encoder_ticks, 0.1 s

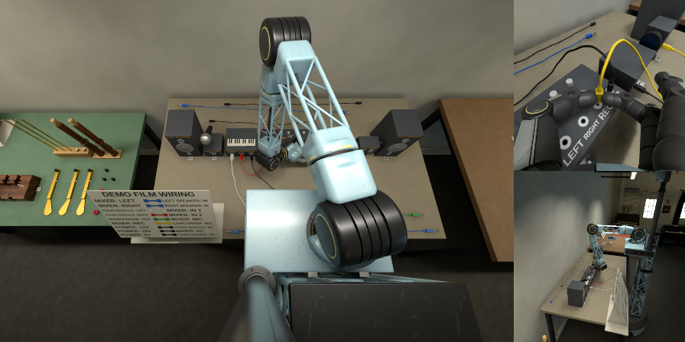R joints -14 81 8 121 65 -78 107, 542 -41 92, 52 -71 -47, -80 -60 1, 5, tips 0 -15 158, 30 95 176, 0 13 160, -30 95 176. Torso joints 789. Base. Head 0 69. Camera -4 203 1114, 36 0 -93, 0 -100 0
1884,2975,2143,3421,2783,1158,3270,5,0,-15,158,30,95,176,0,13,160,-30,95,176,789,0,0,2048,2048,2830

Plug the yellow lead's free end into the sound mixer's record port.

1884,2986,2142,3412,2780,1159,3272,0,0,2,146,30,94,176,0,-15,140,-30,95,176,789,0,0,2048,2048,2829
